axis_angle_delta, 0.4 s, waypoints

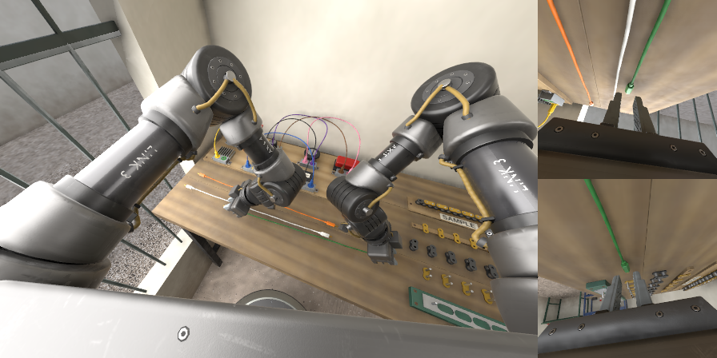R 306 -334 35, -17 -64 -75, 97 -25 0, 21. L 438 171 35, 17 65 -74, -97 26 0, 21. Base. Camera 125 6 577, 62 5 -78, 8 -100 0

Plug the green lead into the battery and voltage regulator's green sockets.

right position: 0.1 0.0 -2.1; rotation: 0.40 -0.91 0.12 0.1
left position: 0.0 0.0 -2.0
base: 0.0 0.0 0.0
